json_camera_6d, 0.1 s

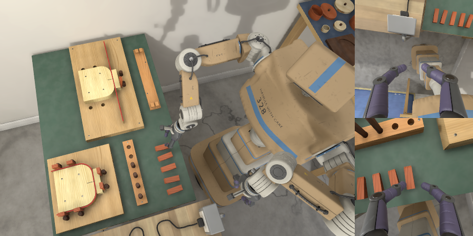R -53 106 1321, -42 43 80, -4 -89 46, 32, tips 0 -25 146, 0 24 146. L 230 270 982, -6 38 92, -45 -83 32, 32, tips 0 24 146, 0 -24 147. Base. Camera 1327, 6 -38 -92
{"right": {"position": [-0.053, 0.106, 1.321], "rotation": [-0.904, -0.158, -0.396, -0.044, -0.889, 0.457], "gripper": 0.032, "thumb": [0.000, -0.025, 0.146], "index": [0.000, 0.024, 0.146]}, "left": {"position": [0.230, 0.270, 0.982], "rotation": [-0.891, 0.396, -0.220, -0.449, -0.835, 0.317], "gripper": 0.032, "thumb": [0.000, 0.024, 0.146], "index": [0.000, -0.024, 0.147]}, "base": [0.000, 0.000, 0.000]}

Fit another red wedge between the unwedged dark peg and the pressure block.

{"right": {"position": [-0.045, 0.122, 1.329], "rotation": [-0.895, 0.015, -0.446, -0.204, -0.903, 0.379], "gripper": 0.031, "thumb": [0.000, -0.025, 0.146], "index": [0.000, 0.024, 0.146]}, "left": {"position": [0.230, 0.270, 0.981], "rotation": [-0.891, 0.396, -0.220, -0.449, -0.835, 0.317], "gripper": 0.032, "thumb": [0.000, 0.025, 0.147], "index": [0.000, -0.024, 0.147]}, "base": [0.000, 0.000, 0.000]}
